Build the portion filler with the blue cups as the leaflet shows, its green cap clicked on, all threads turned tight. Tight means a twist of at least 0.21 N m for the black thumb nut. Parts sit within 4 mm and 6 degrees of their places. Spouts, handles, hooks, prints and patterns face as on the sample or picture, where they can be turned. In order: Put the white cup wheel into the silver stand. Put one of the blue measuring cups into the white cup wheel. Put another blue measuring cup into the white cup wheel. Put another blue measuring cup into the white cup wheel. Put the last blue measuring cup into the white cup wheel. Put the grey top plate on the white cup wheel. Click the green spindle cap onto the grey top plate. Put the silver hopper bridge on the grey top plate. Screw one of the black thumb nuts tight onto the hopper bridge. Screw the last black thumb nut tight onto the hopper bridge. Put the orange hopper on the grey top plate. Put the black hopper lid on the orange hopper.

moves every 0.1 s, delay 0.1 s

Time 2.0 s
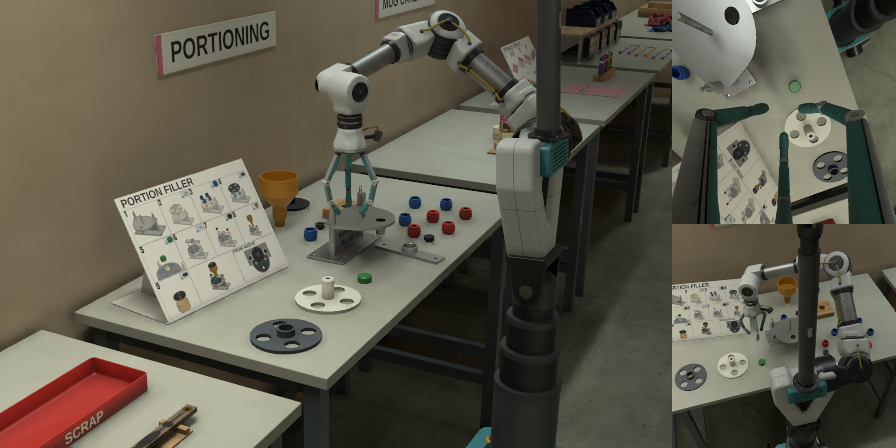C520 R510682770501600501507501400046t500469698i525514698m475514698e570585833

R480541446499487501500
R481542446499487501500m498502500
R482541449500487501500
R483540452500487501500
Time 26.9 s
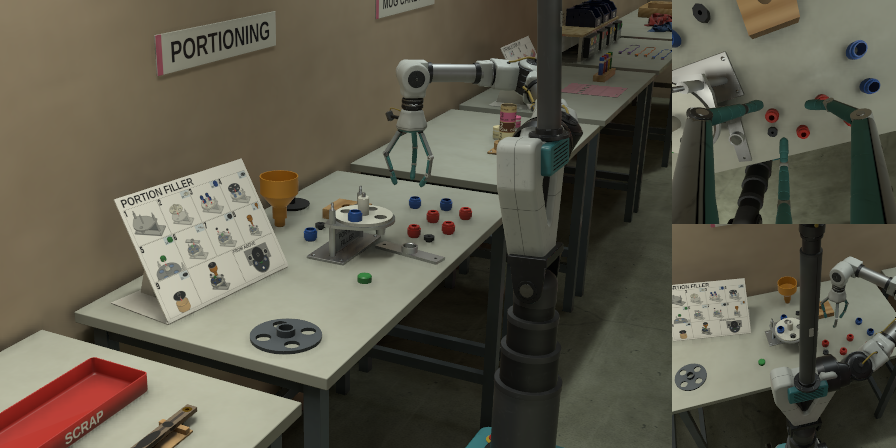C520 R556691865500600500597501526072t500458699i537521700m463521699e643623884

R540519555501509500500
R540520554501509500500
R540522554501509500500
R539523553501509500500
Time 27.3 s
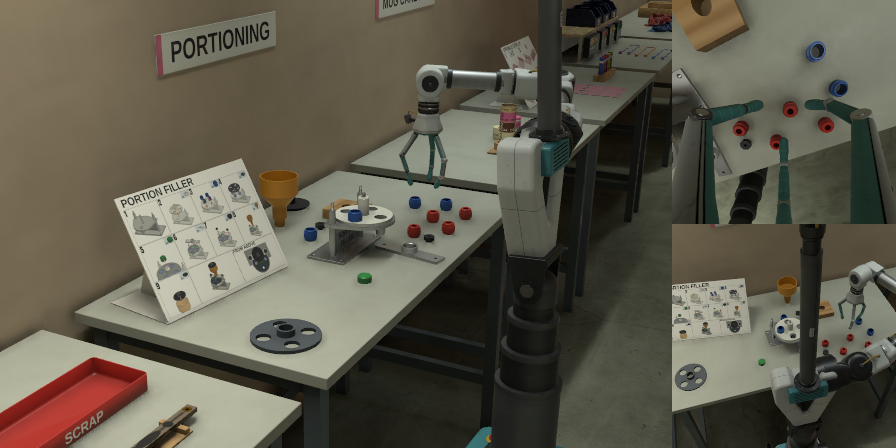C520 R568698883499600500599501516072t500458699i537521700m463521699e658630883

R537525551501509500500
R534528546501509499500
R528528536501507500500
R519525524501505500500
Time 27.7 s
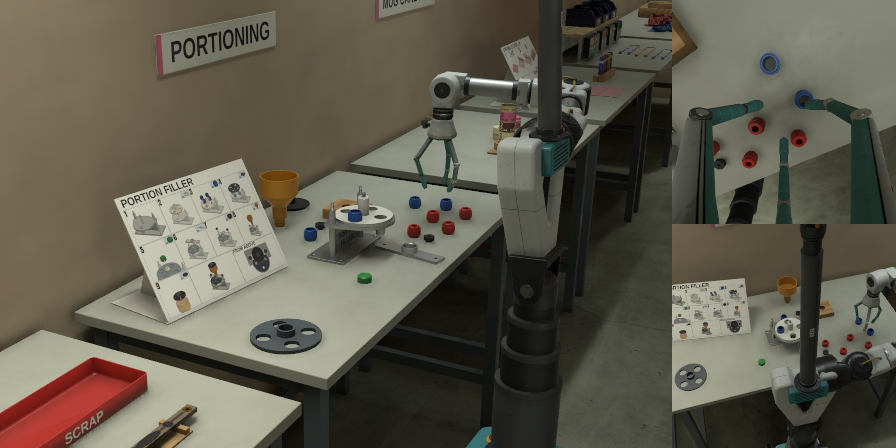C520 R580706900499600500600501506072t500458699i537521700m463521699e668636880

R511517512501503500500
R505510505
R501504501
R500501499
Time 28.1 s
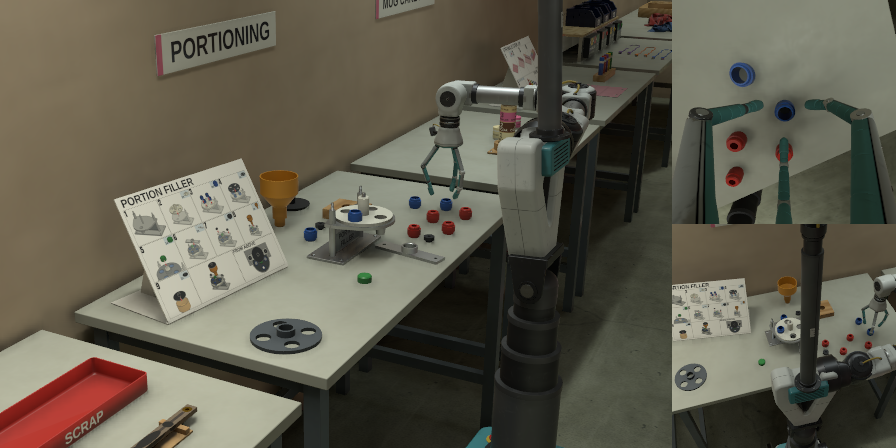C520 R585713907500600500600500501072t500458699i537521700m463521699e671638879

hold
hold
hold
R501504498500501500500t500503500i497498499m502499500
R502510498t500505500i495497499m504498500
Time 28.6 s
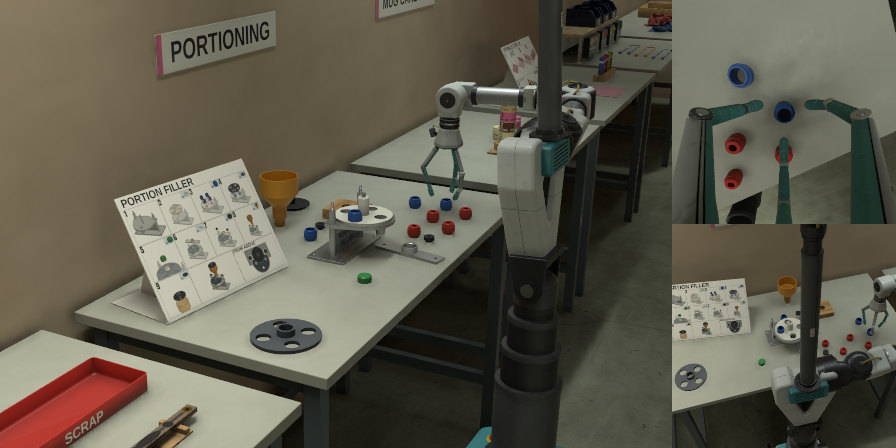C520 R585714907500600501600500501072t500458699i537521700m463521699e671638879

R502517498t500505500i496497500
R501519498499500500500t500505500i496498500m504498500
R500516498t500505500i496498500m504498500
R500511498t500505500i496498500m504498500
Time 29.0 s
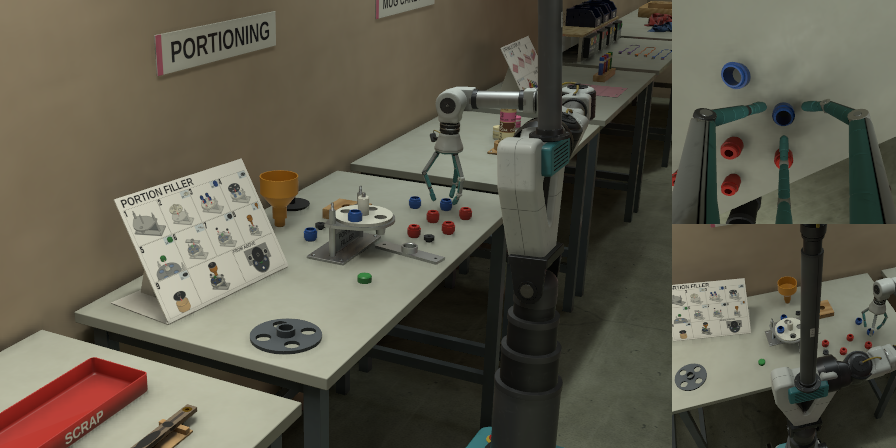C520 R586718907500600500600500500061t500464699i532518699m467519699e671639879

Rt500505500i496498500m504498500
Rt500505500i496498500m504498500
Rt500505500i496498500m504498500
Rt500505500i496498500m504497500
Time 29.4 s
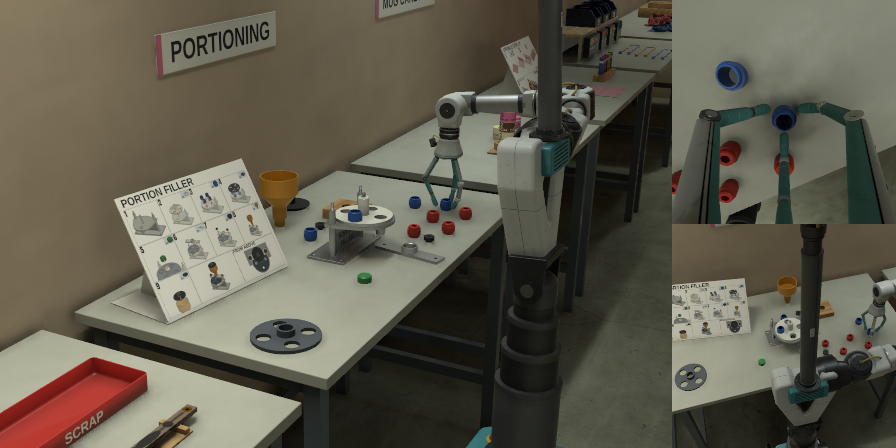C520 R586721907500600500600500500049t500471699i527516699m472516699e671639880

Rt500505500i496498500m504497500
Rt500505500i496498500m504498500
Rt500505500i497498500m504498500
Rt500505500i497498500m504498500
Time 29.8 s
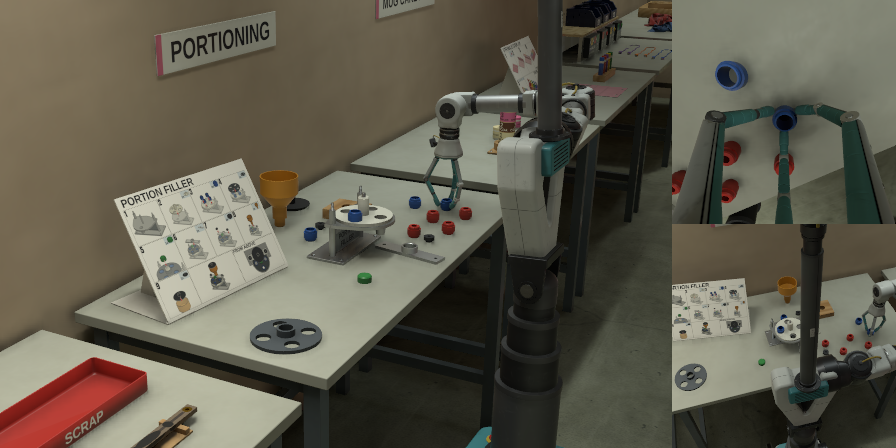C520 R586721907500600500600500500037t500477699i522513699m478513699e671639879

Rt500501500i499499500m501499500
Rt500507497i491494497m508494497
Rt500513495i483490494m516490494
Rt500516494i479488492m521488492
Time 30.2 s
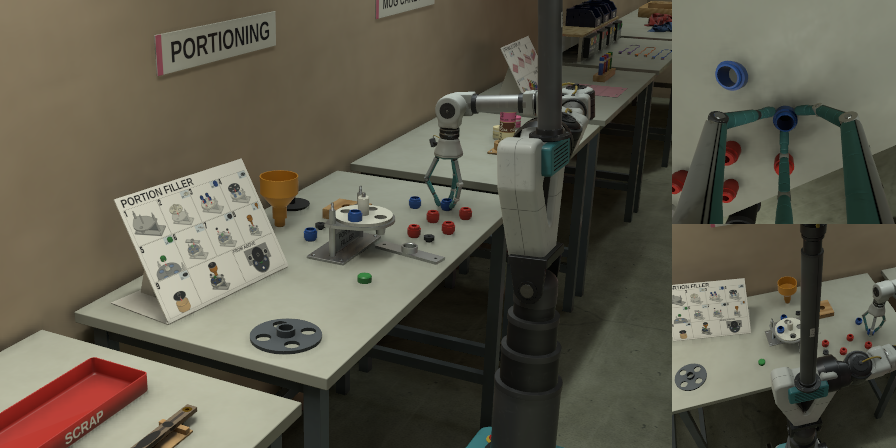C520 R586721907500600500600500500034t500479699i521512699m479512699e671639879

R499494497t500515495m520488493
R496486494
R488477485t500514496
R476470473
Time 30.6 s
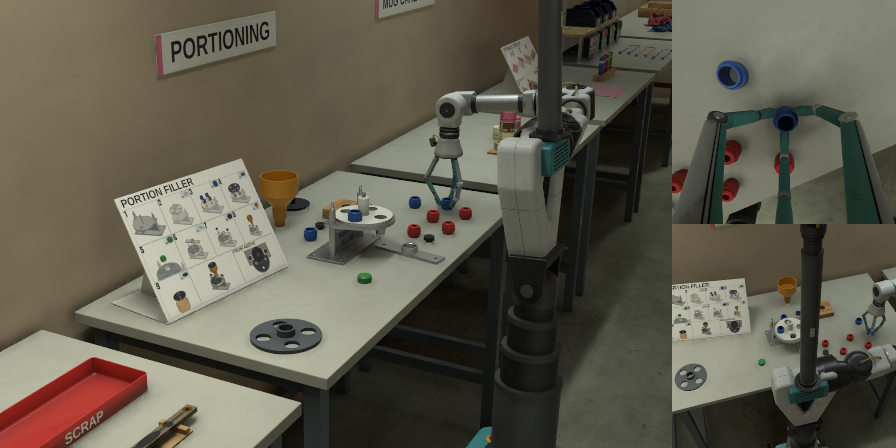C520 R586720906500600500600500500031t500481698i520512699m480512699e671639880

R466467462
R458466454
R455467451
R454468449
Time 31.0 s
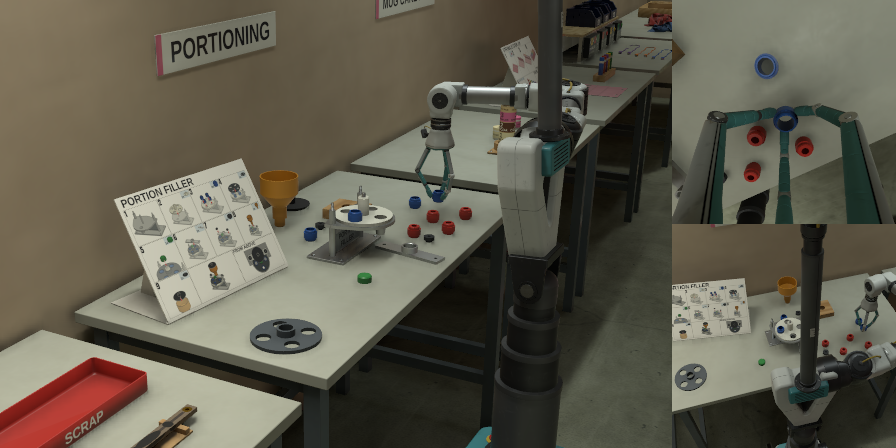C520 R576711897500600500600500500031t500481698i520512699m480512699e664636882

R455468449
R454468449500500500500
R454469449
R454469449e450465499
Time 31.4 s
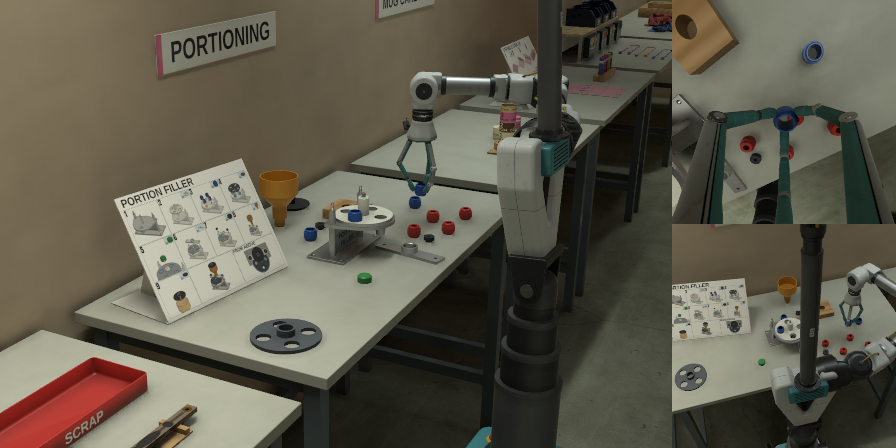C520 R560700879500600500600500500031t500481698i520512699m480512699e646629885

R454470449e450463496
R454468449500500500500e448464493
R455469449e447472491
R454469449e446475488
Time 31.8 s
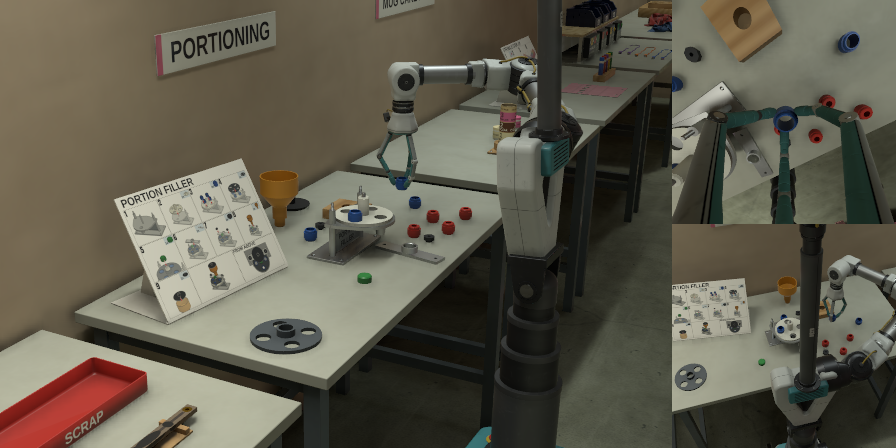C520 R546691865500600500600500500031t500481698i520512699m480512699e633620884

R454469449
R454470448
R454472448
R453476447
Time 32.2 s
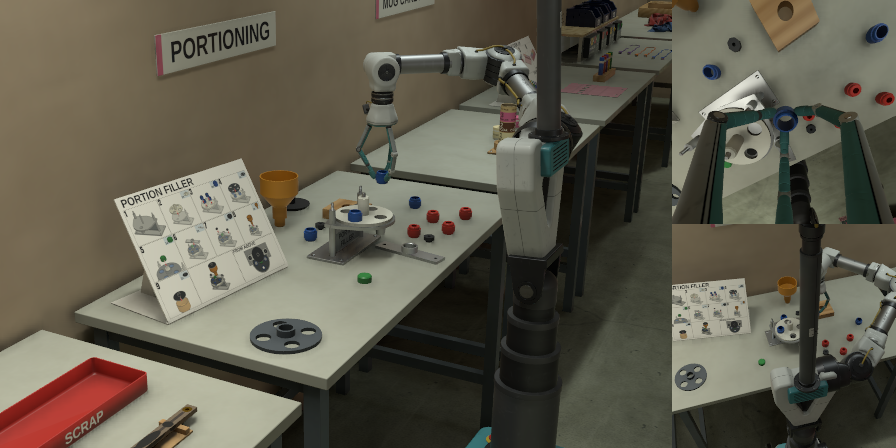C520 R531682849501600500600499500031t500481698i520512699m480512699e614611879

R453487447e445487474
R454503449e446493473
R461522457
R473540469
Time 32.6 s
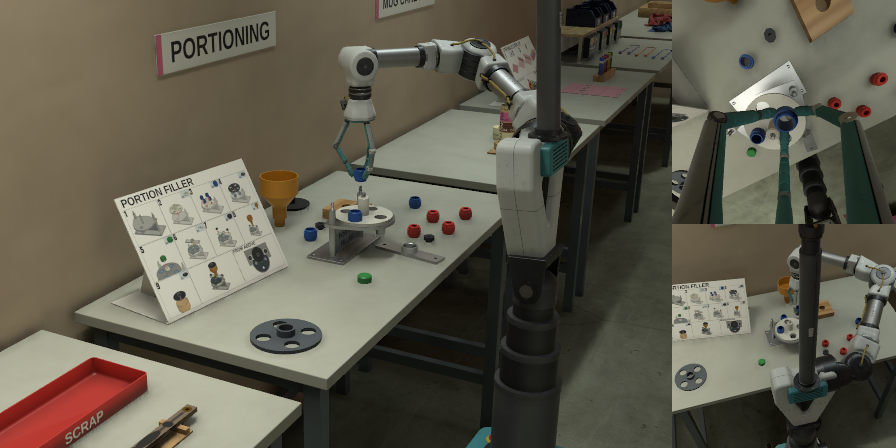C520 R514678830501600500600499501031t500481698i520512699m480512699e592606868

R485545482
R494539491
R499525496
R500514498
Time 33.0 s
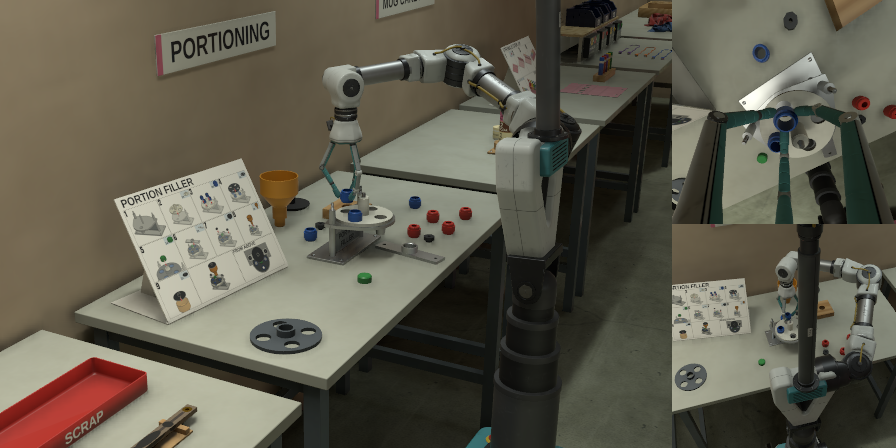C520 R509690825501600500600499500031t500481698i520512699m480512699e586611867

Rt500513496i479488492m521488492
hold
hold
hold
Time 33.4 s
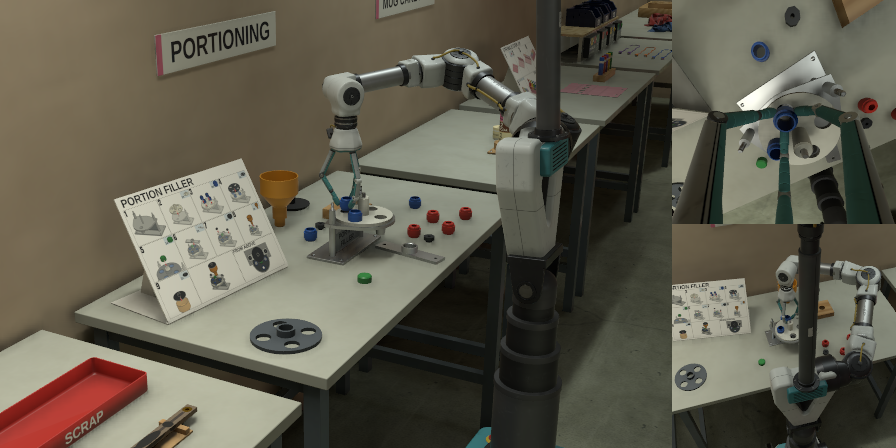C520 R509694824500600500600500500031t500481698i520512699m480512699e586613867

hold
R500500499
R500502499501500500500
R500504499
R501505499
R501505499
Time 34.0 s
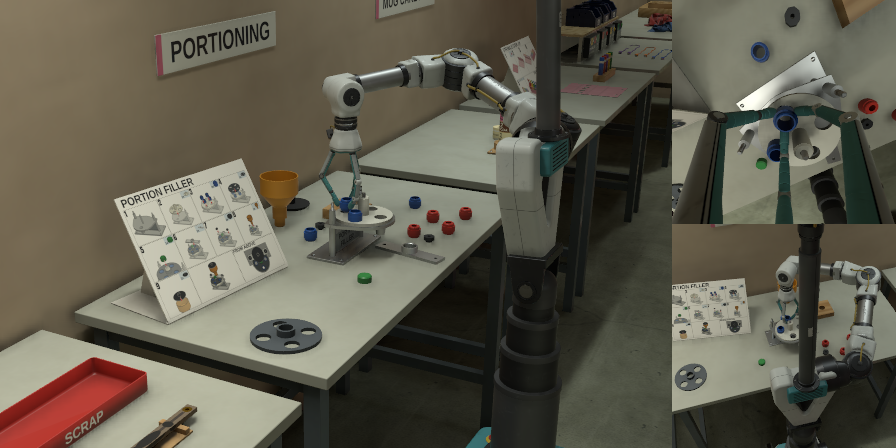C520 R509694825500600500600500500031t500481698i520512699m480512699e586613867

R501505499
R500505499
R500505498
hold
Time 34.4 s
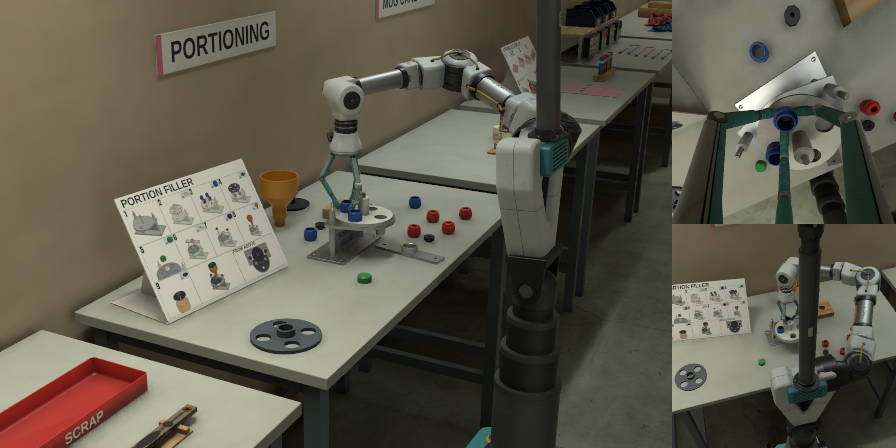C520 R509696825500600501600500501031t500481698i520512699m480512699e586614868

R501502498
Ri478490493m520488493
R501501499
hold
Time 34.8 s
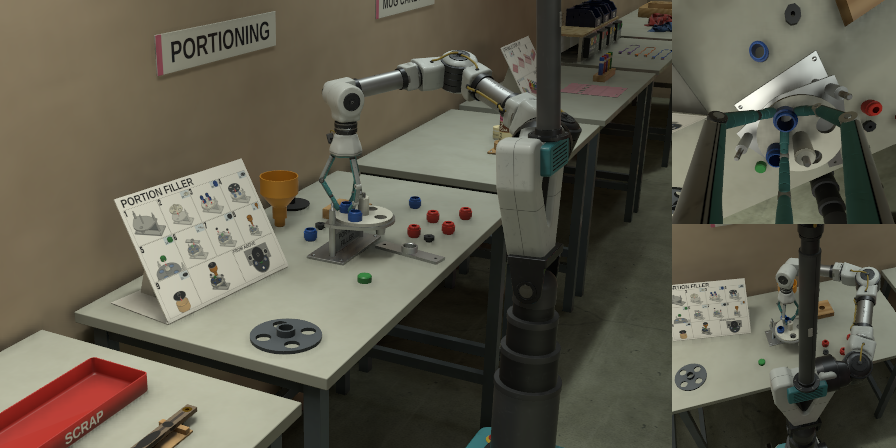C520 R509697825500600501600500501031t500481698i520512699m480512698e585614868

hold
R501500499t500507498i489494497m511494497
R501499499t500499500i500500501m500500501
Ri501500500m499500500
Rt500499500i501501500m499501500
Rt500498500i501501499m499501499
Rt500498500i502501500m498501500
Rt500497500i503502500m497502500
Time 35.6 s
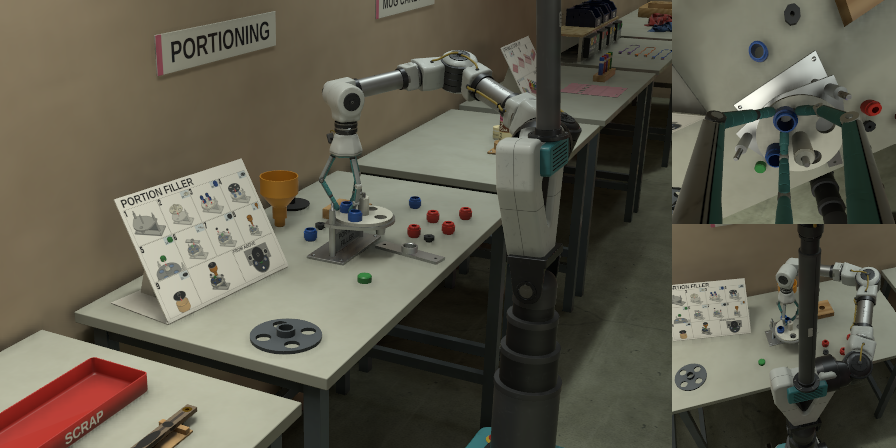C520 R509697825500600501600500501038t500477699i522514699m477514699e586614868

Rt500495500i502501500m498501500
R500493498t500492500i504502500m496502500
R500483498t500488501i508504501m492504501
R492475504t500486501i512506501m488506501
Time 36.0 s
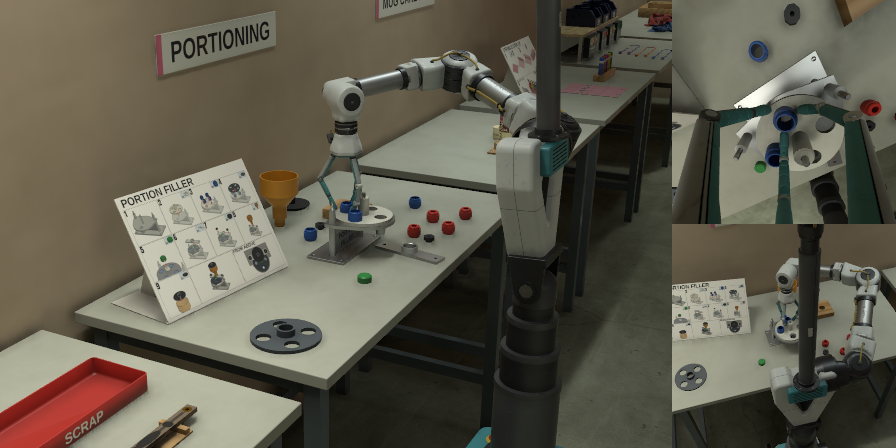C520 R509697825500600501600500500049t500469699i526516699m474516699e586614868

R477473514
R461480525
R449491533e474505483
R448510534
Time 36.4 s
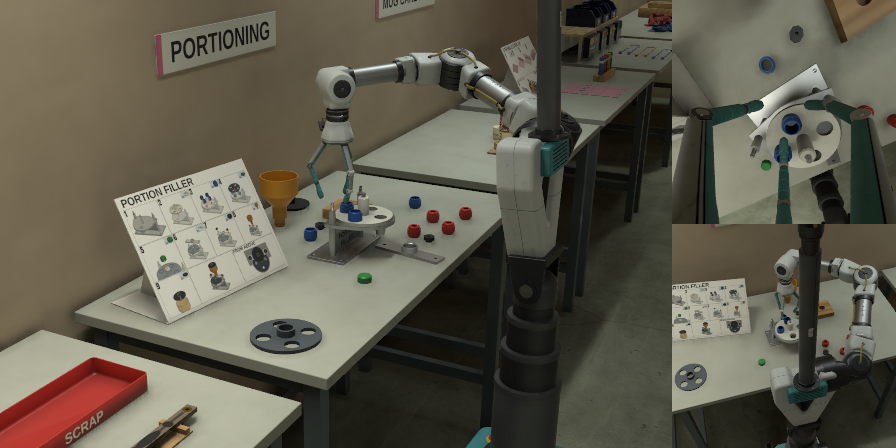C520 R501689830500600500600500500072t500458700i537521700m463521700e583612866

R454530530
R465547523500500501500
R478557515
R489554508
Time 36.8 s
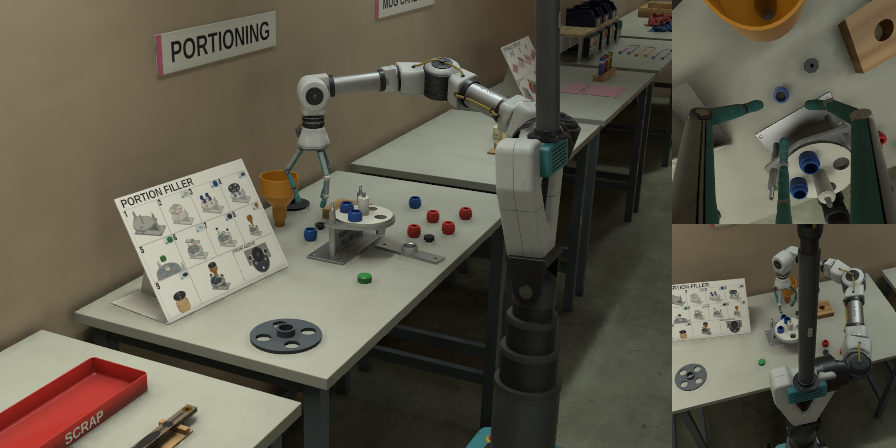C520 R486701840501600500600499500072t500458700i537521700m463521700e572621860

R496542502
R499527500
R500515498
hold
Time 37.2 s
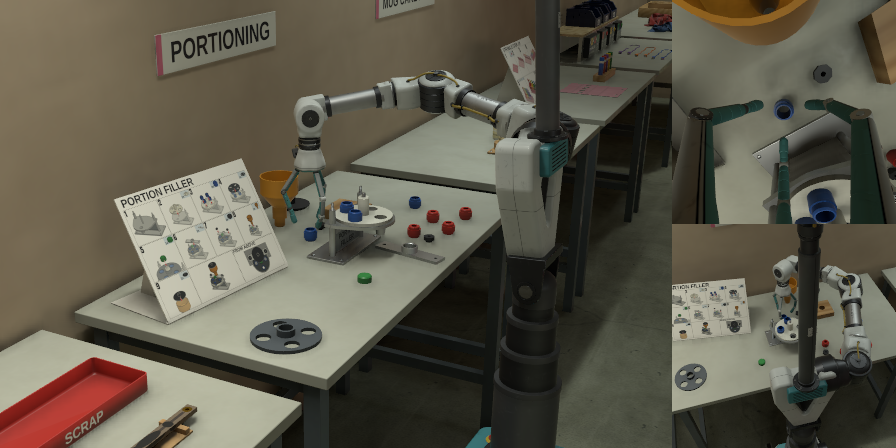C520 R485713841500600500600500500072t500458700i537521700m463521700e571627860

hold
hold
hold
R501505499t500503500i497498500m503499500
R501511499t500505500i495497500m505498500
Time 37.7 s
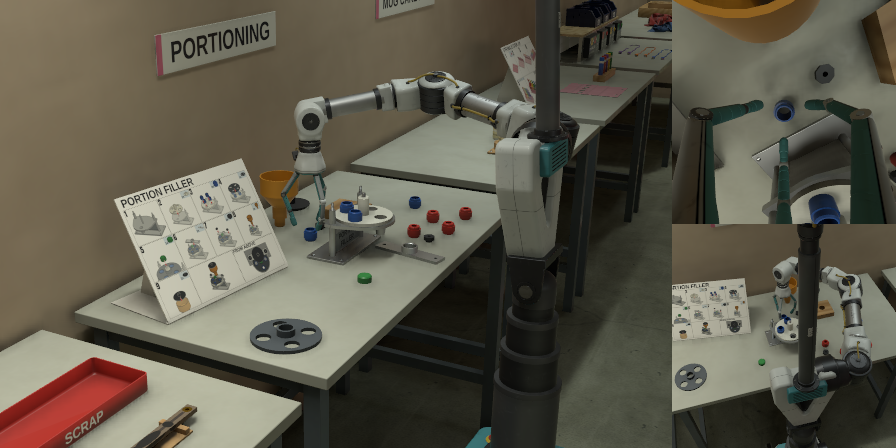C520 R485714841500600500600500500072t500458700i537521700m463521700e571627860

R501517499t500505500m505498500
R500518499t500505500i495497500m505497500
R500515499t500505500i495497500m505497500
R500511499t500505500i495497500m505497500
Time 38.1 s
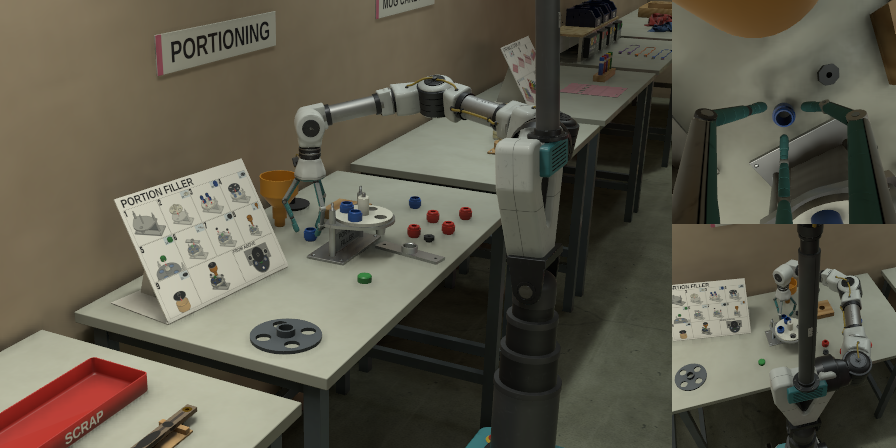C520 R485720841500600500600500500056t500465700i530517700m470517700e571631860

Rt500505500i495497500m505497500
R500502499t500505500i495497500m505497500
Rt500505500i495497500m505497500
Rt500505500i495497500m505497500
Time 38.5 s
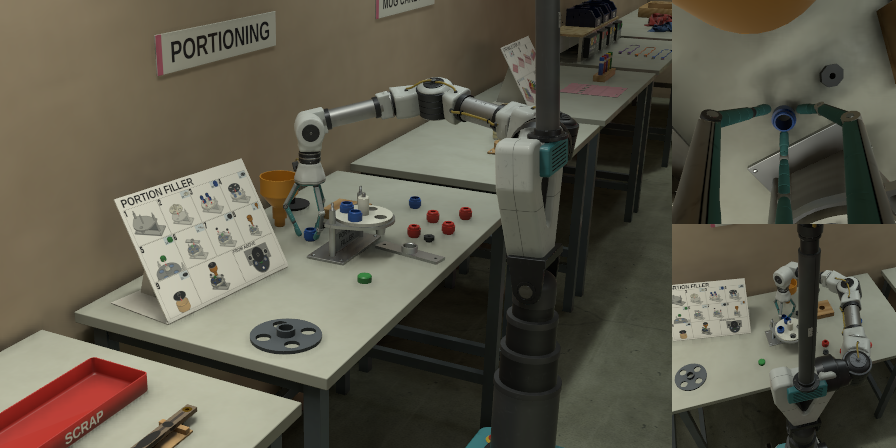C520 R485722841500600500600500500043t500471700i524514700m476514700e570631860

R501499498t500505500i495497500m505497500
Rt500505500i495497500m505497500
Rt500501499i498499499m502499499
Rt500507498i490494497m509494497
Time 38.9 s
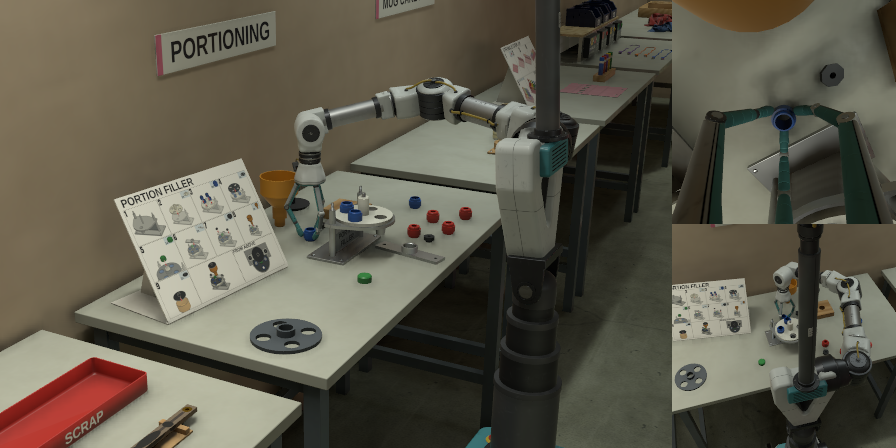C520 R485722841500600500600500500034t500476700i520512700m480512700e570632860

Rt500513496i482490494m517490494
Rt500517495i478487492m522487492
hold
hold
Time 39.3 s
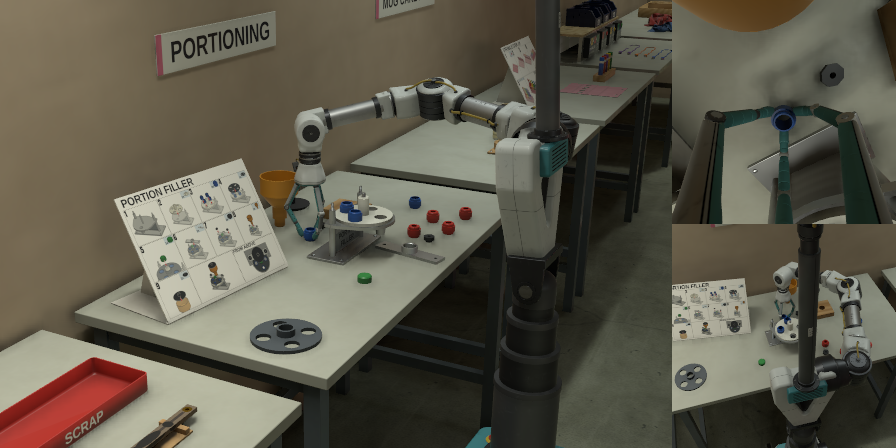C520 R485722841500600500600500500032t500477699i519511700m481511700e570632860

R500488499
R501476499
R503458497
R508446494501499500500e507472501
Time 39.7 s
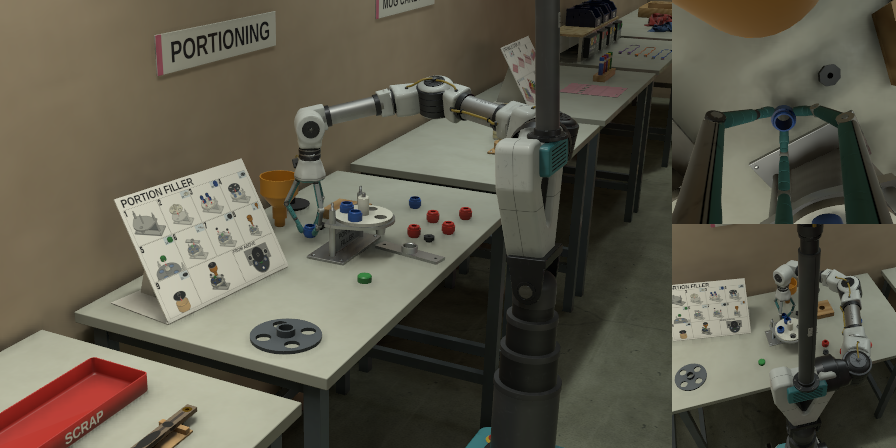C520 R485718841500600500600500500032t500477699i519511700m481511700e571630860

R515438490e514467504
R523435485500498500500
R531438480
R538442476500498499500
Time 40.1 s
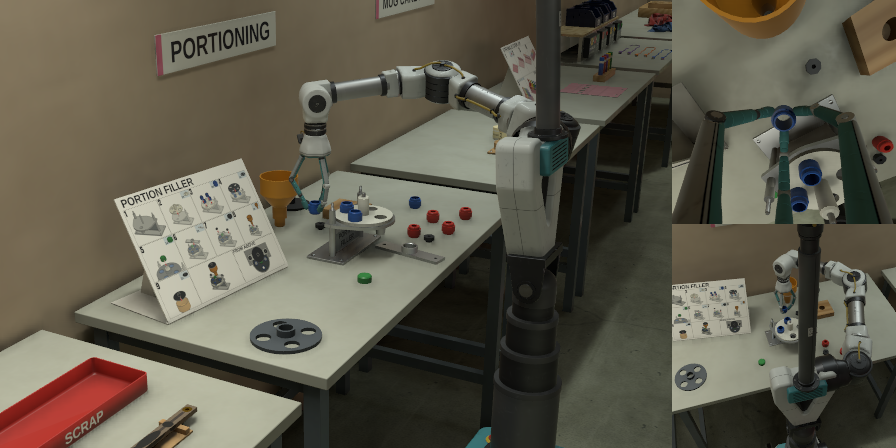C520 R491696837499600500600501502032t500478699i519511700m481511700e577618862

R544448473500498499500e529471511
R548452470500498499500e531470510
R552457467500498499500e532473510
R554462466500498499500
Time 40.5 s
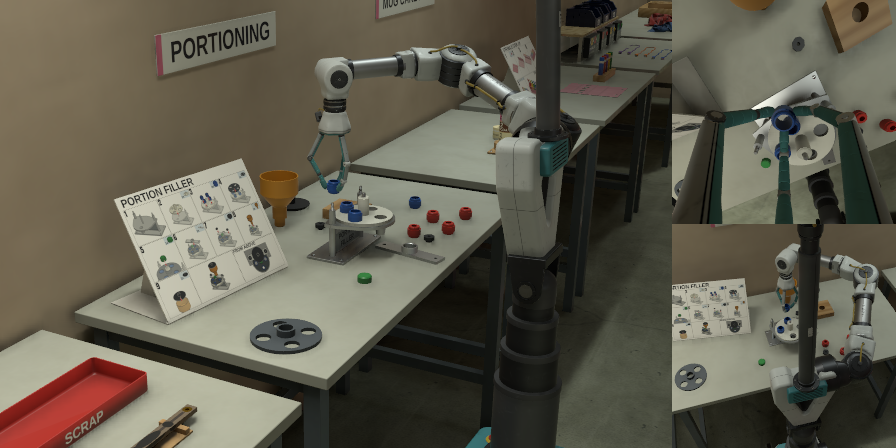C520 R503682830499600501600501504031t500478699i519511700m481511700e584610865

R557469464
R558480464500498499500i478488492
R554501467
R546524472500498499500
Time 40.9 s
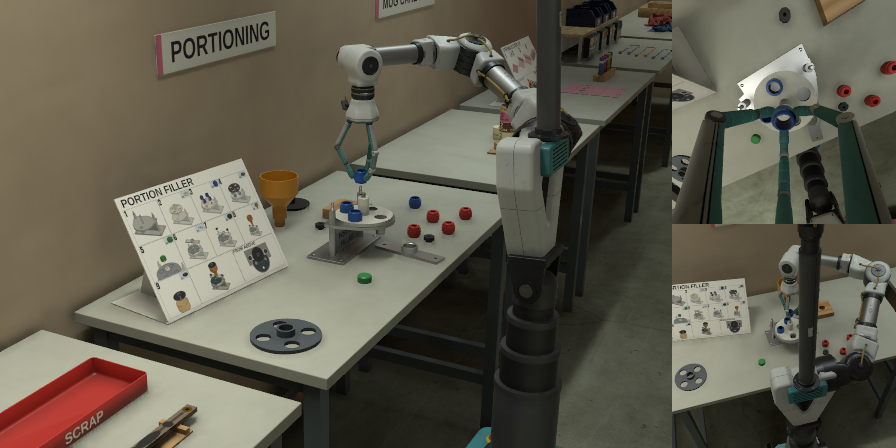C520 R521673819499600501600501506031t500478699i519511700m481511700e594603868

R531544481499498499500e510516512
R517552488
R507546495
R503533497500499500500
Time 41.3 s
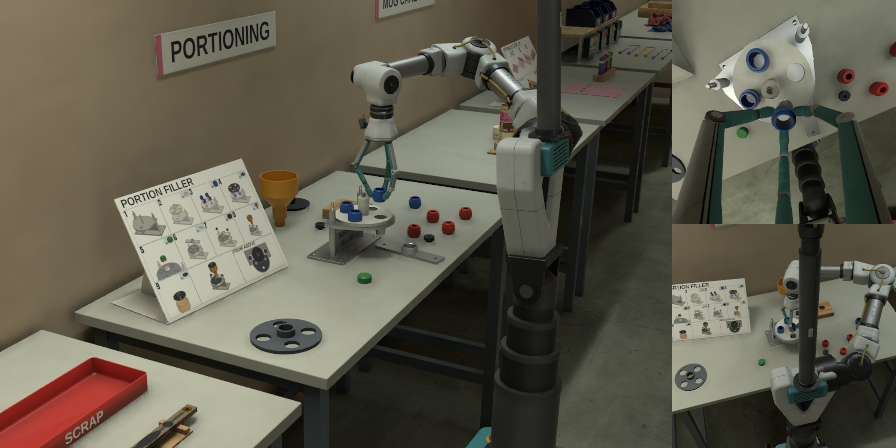C520 R531686813500600500600500508031t500478699i519511700m481511700e598606871

R501519498
R501510498
hold
hold
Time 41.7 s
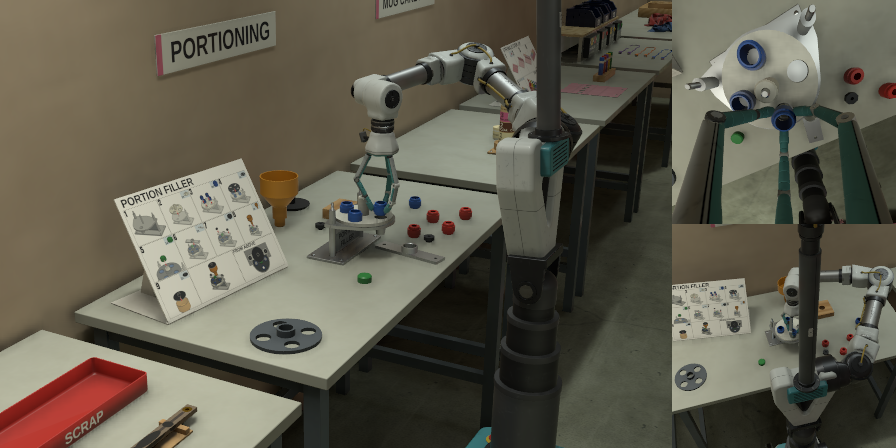C520 R532694813500600501600500509031t500478699i519511700m481511700e596610872

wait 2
R500500499
R501502499
R501504499
R501505499
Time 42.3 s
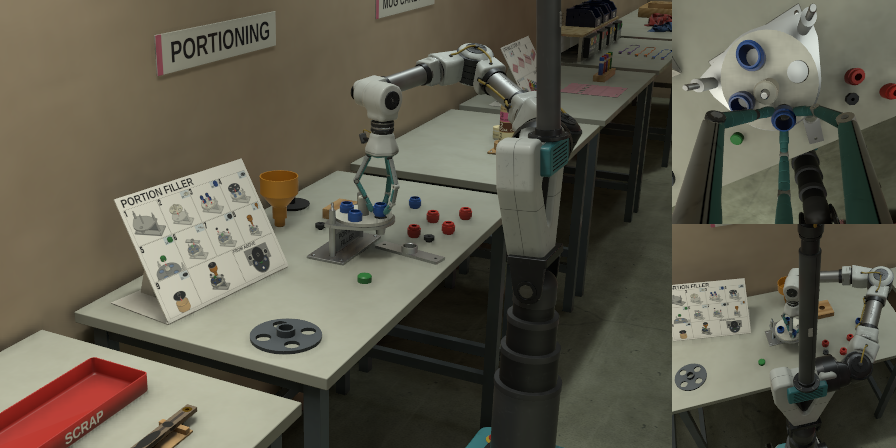C520 R532694813500600500600500509031t500478699i519511700m481511700e596610872

R500505499
R500505499
R500505499
R501506498
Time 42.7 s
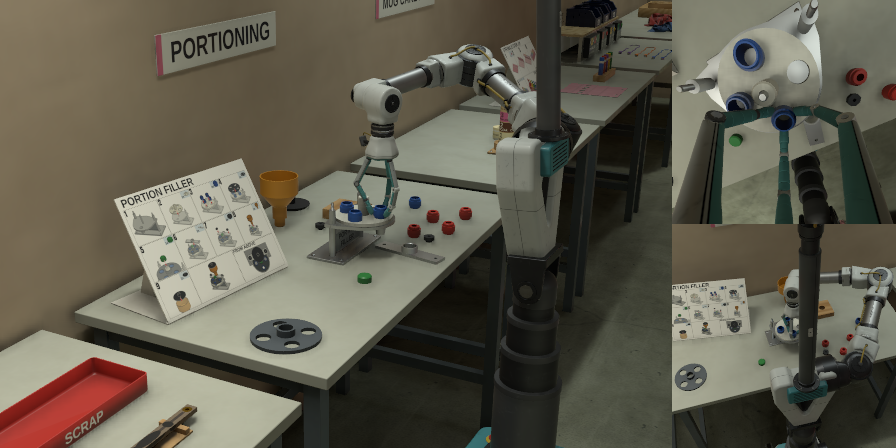C520 R531696813500600500600500509031t500478699i519511700m481511700e596611872

R501505498
hold
hold
R500500499499500499500t500511497i483491494m516491494
R500498499t500504499i494497498m506497498
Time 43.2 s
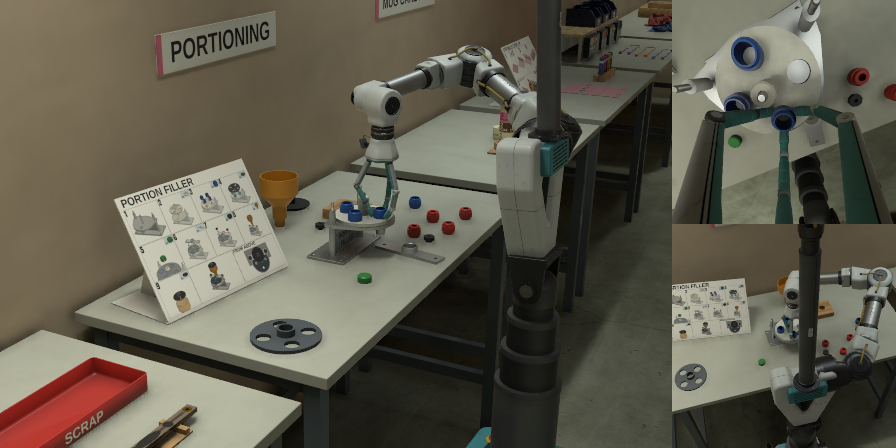C520 R532697813500600500600500509031t500477699i519511700m481511699e596612873

Rt500499500i501500500m499500500
R500498499500500500500t500499500i501501500m499500500
Rt500498500i501501500m499501500
Rt500498500i502501500m498501500
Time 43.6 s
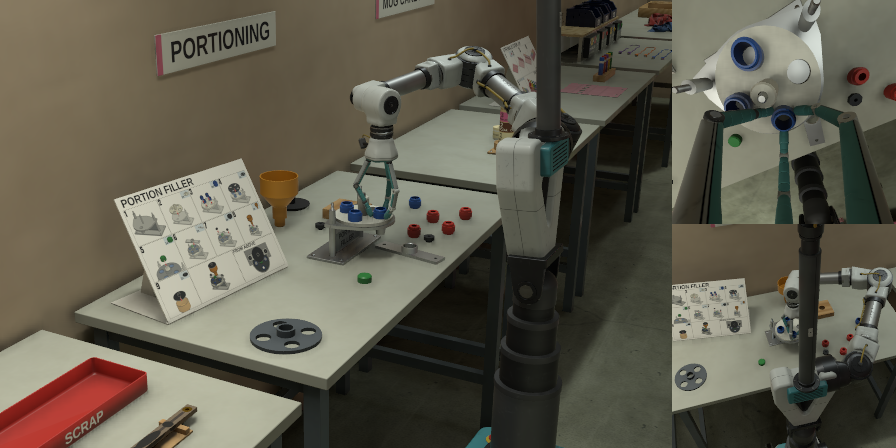C520 R532697813501600500600500509036t500475699i521512700m479512700e596612873

Rt500495500i505503500m495503500
Rt500496500
hold
R501494499t500496501i504502500m496502500
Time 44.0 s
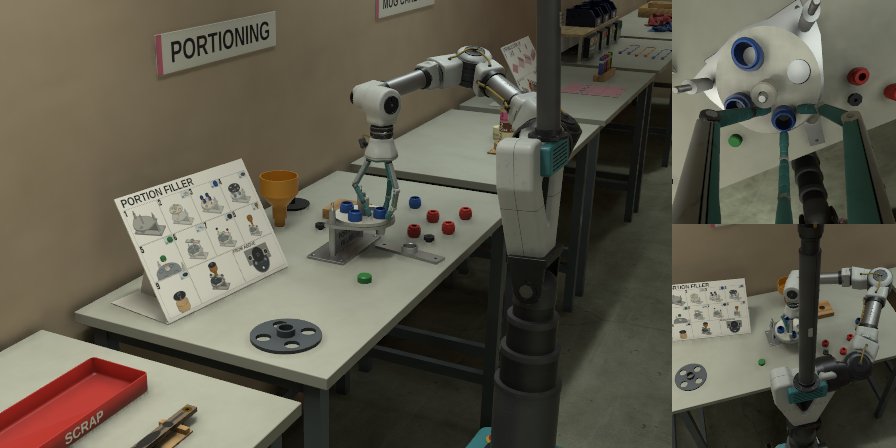C520 R531697813500600500600500509046t500470699i525515700m474515700e596612873

R501484499t500491501i508505500m492504500
R502469501t500488500i511506500m490506500
R503453505e515482500
R507449518e525483504
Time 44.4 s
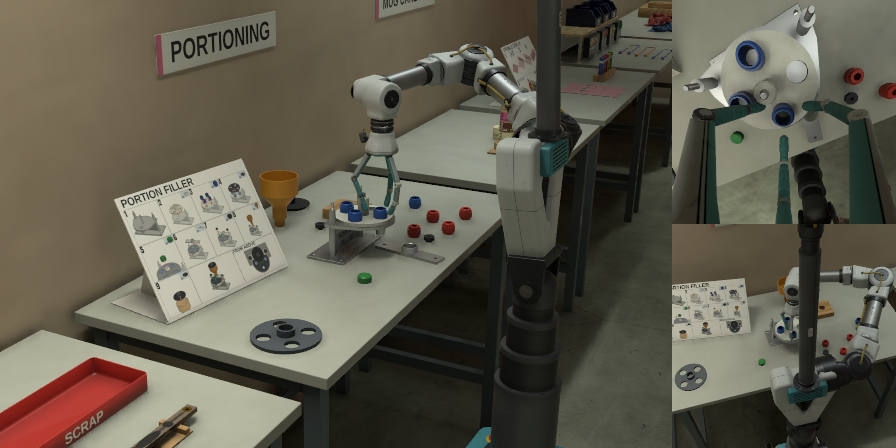C520 R532692814500600500600500509068t500459700i535520700m465520700e597611873

R513456536e537489510
R518473552m499500500
R521491562
R522507565501500500500
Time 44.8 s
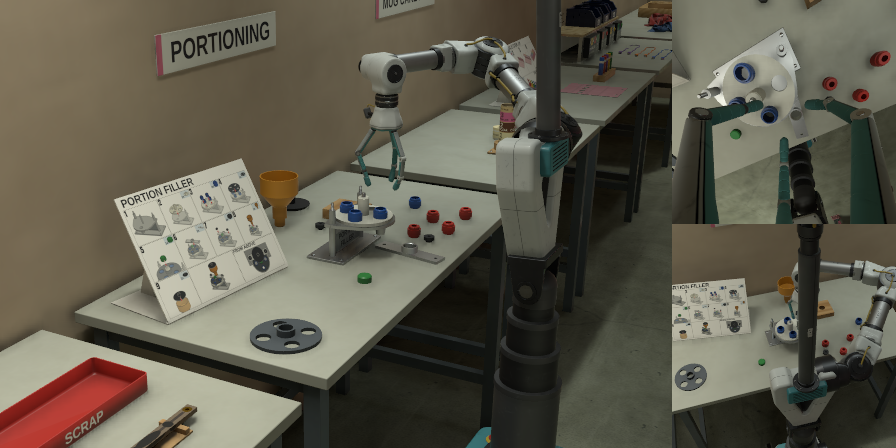C520 R535679825500600499600500509073t500457699i537521700m463521700e607606875

R522517565
R521522565
R521525564e543524512
R521525564e542521509
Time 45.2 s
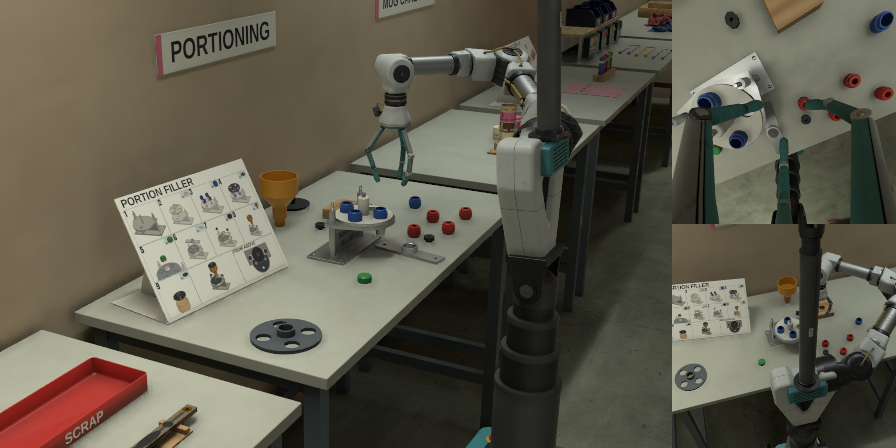C520 R542684847500600500600500509073t500457699i537521700m463521700e622614881

R521526563
R521525563
R521526564
R522526564
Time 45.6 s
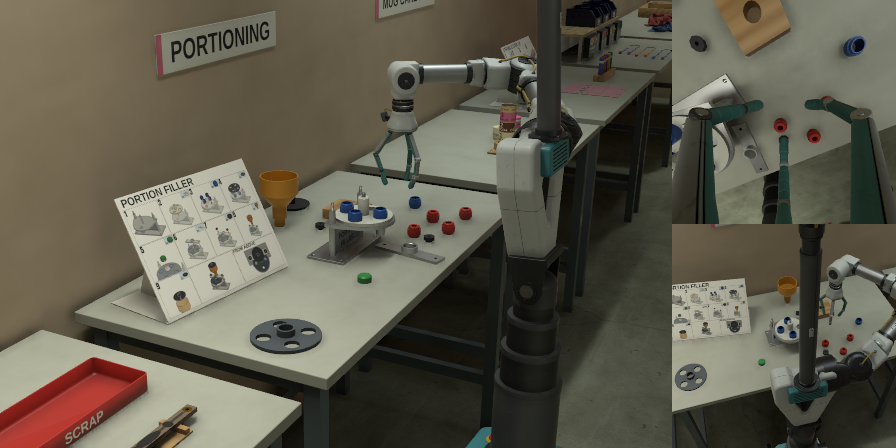C520 R549693868500600500600500509073t500457699i537521700m463521700e635621884

R522526564
R522526564e523516501
R521526563e518514500
R520527561e514511500
